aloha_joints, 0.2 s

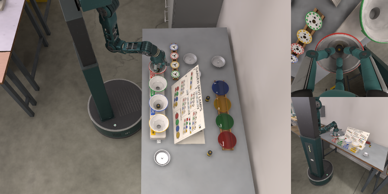R joints 47 -7 128 24 -87 146, 310 -185 118, 0 -1 -100, -99 13 0, 28, tips 0 -22 152, 19 11 153, -19 11 153. Torso joints 755. Base. Camera -110 -1200 1741, 14 45 -88, 94 -35 -3
[0.825, -0.128, 2.229, 0.417, -1.522, 2.549, 0.19, 0.000, -0.022, 0.152, 0.019, 0.011, 0.153, -0.019, 0.011, 0.153, 0.755, 0.000, 0.000, 0.000]

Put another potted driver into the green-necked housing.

[0.825, -0.090, 2.299, 0.417, -1.623, 2.594, 0.20, 0.000, -0.023, 0.152, 0.019, 0.011, 0.153, -0.020, 0.011, 0.153, 0.755, 0.000, 0.000, 0.000]
